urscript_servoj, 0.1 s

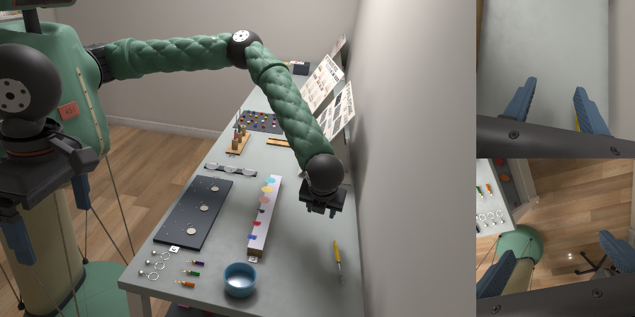R joints 19 109 -5 124 113 -91 30, 508 -540 1191, 0 0 -100, 0 -100 0, 110. L joints 103 2 -121 68 -85 91 142, 908 -53 946, 9 49 -87, 98 -18 0, 50. Torso joints 654. Base. Camera 834 -859 1526, -18 86 -48, 97 23 4
servoj([0.3297, 1.9021, -0.0938, 2.1658, 1.9637, -1.5931, 0.5302]) # right
rq_move(0) # right
servoj([1.7973, 0.0335, -2.1092, 1.1910, -1.4841, 1.5812, 2.4716]) # left
rq_move(139) # left
set_torso([0.654])
set_base([0.000, 0.000, 0.0000])

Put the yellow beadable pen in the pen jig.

servoj([0.3324, 1.9012, -0.0963, 2.1661, 1.9636, -1.5927, 0.5296]) # right
servoj([1.7517, -0.0683, -2.1101, 1.0226, -1.4775, 1.5876, 2.4135]) # left
set_base([0.000, 0.000, 0.0002])
